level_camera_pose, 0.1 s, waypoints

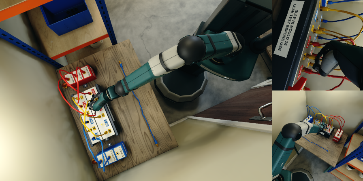R -266 897 54, -77 58 28, -38 -5 -93, 0, tips 17 37 105, 19 52 107, 6 45 66. Base. Camera 1032, -1 99 12, 100 1 0
R434724264423558528462495407000t500500500i500500500m500500500 B500500500

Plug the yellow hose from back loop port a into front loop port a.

R433731264424559529462497408001t505527480i507473475m500500497 B500500499
